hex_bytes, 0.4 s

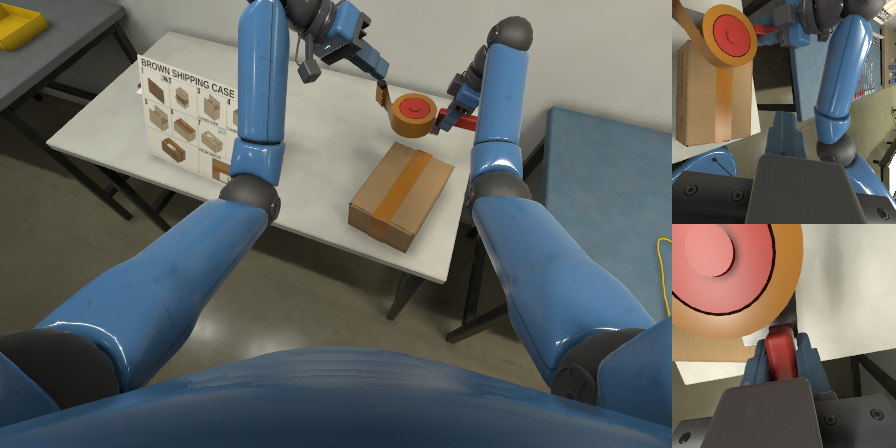R 283 564 608, -20 97 9, 38 -1 93, 26. L 78 350 507, 77 63 5, 56 -64 -52, 0. Base. Head 0 61. Camera 1582, 0 88 48, 100 0 0

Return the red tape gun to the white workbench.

7FF804804800800800FFF800800800800800800FFF8F98A181B800800
